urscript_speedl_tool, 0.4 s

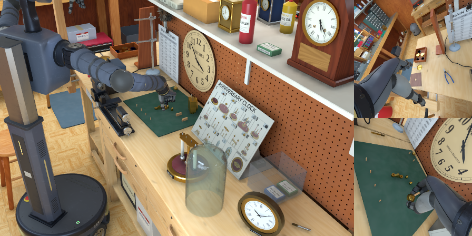R -58 1025 1706, 0 100 0, 35 0 94, 10, tips 16 29 124, 16 63 126, 6 45 63, -10 42 56, -22 42 51. L -581 655 2196, 0 100 0, -48 0 -88, 96, tips 15 12 123, 21 -106 124, 4 -106 125, -13 -107 122, -28 -104 102. Base. Camera 1111, 0 54 84, 100 0 0

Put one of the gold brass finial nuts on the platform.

speedl(in_tool([-0.112, -0.166, -0.078, 0.01, 0.01, -0.11]), a=5) # right
rq_move(255) # right
set_thumb([0.000, 0.000, 0.000]) # right
set_index([0.000, 0.000, 0.000]) # right
set_middle([0.000, 0.000, 0.000]) # right
set_ring([0.000, 0.000, 0.000]) # right
set_little([0.000, 0.000, 0.000]) # right
speedl(in_tool([0.000, 0.000, 0.000, 0.00, 0.00, 0.00]), a=5) # left
rq_move(0) # left
set_thumb([0.000, 0.000, 0.000]) # left
set_index([0.000, 0.000, 0.000]) # left
set_middle([0.000, 0.000, 0.000]) # left
set_ring([0.000, 0.000, 0.000]) # left
set_little([0.000, 0.000, 0.000]) # left
set_base([0.000, 0.000, 0.000])
